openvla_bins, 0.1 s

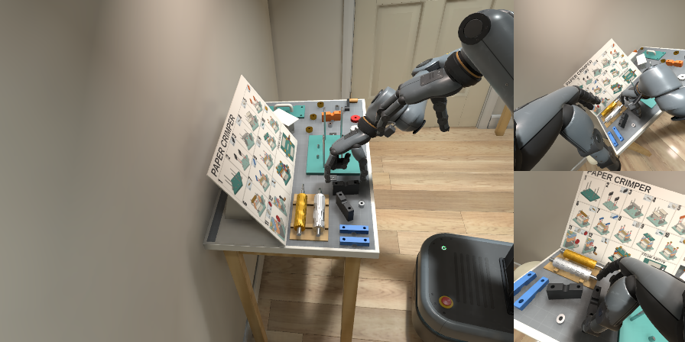R 244 15 1013, 9 91 40, -97 0 23, 53, tips 17 0 123, 28 93 125, 6 44 75, -13 40 67. L 320 -97 754, 14 71 69, 94 12 -31, 96, tips 17 13 122, 29 -106 123, 6 -107 125, -18 -107 121. Base. Camera 1609, -14 -71 -69

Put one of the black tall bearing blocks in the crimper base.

129 132 133 129 128 128 140 128 128 128 128 128 128 128 128 128 128 128 128 128 128 128 128 128 128 255 128 128 128 128 128 128 128 128 128 128 128 128 128 128 128
